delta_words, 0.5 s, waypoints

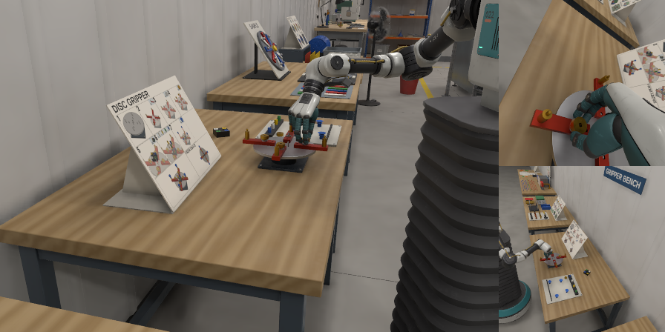R 180 417 1313, 1 100 1, -55 1 -84, 18, tips 15 31 124, 24 64 126, 6 64 125, -10 40 59, -21 40 54. Base. Camera 1327, 0 36 93, 100 -1 0

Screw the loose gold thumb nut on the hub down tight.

R left 1 near 1 cw 48 tipleft 1 close 15t502512497i498491497m500493497r500501497l500501498 B500500500
